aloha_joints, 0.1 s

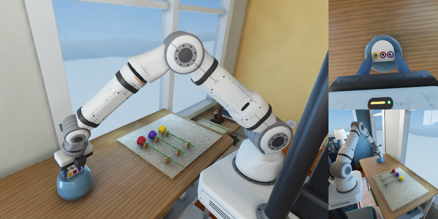R joints -59 46 87 -30 34 69, 456 541 107, 38 8 -92, 22 -97 0, 56. Torso joints 492. Camera -157 617 616, 71 -56 -43, -60 -80 4
[-1.033, 0.798, 1.527, -0.523, 0.602, 1.208, 0.51, 0.492]

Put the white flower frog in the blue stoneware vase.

[-1.033, 0.800, 1.525, -0.524, 0.601, 1.209, 0.67, 0.492]
